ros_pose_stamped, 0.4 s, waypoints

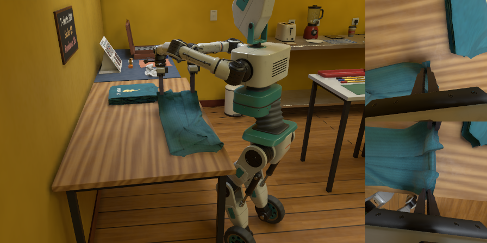R 465 39 114, 0 0 -100, 72 -70 0, 6. L 594 183 113, -1 1 -100, 71 -70 -1, 9. Base. Camera -694 1481 734, 60 -69 -41, -76 -65 -2
right_pose: {position: {x: 0.4647, y: 0.0390, z: 0.1140}, orientation: {x: -0.921, y: -0.389, z: 0.001, w: 0.000}}
right_gripper: {position: 0.0060}
left_pose: {position: {x: 0.5940, y: 0.1830, z: 0.1131}, orientation: {x: -0.922, y: -0.388, z: 0.002, w: 0.004}}
left_gripper: {position: 0.0085}
base: {forward: 0.0000, left: 0.0000, turn_left: 0.000}

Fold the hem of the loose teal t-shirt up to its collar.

right_pose: {position: {x: 0.4392, y: 0.0613, z: 0.1621}, orientation: {x: -0.921, y: -0.390, z: 0.002, w: 0.000}}
right_gripper: {position: 0.0073}
left_pose: {position: {x: 0.5681, y: 0.2056, z: 0.1614}, orientation: {x: -0.922, y: -0.388, z: 0.003, w: 0.005}}
left_gripper: {position: 0.0073}
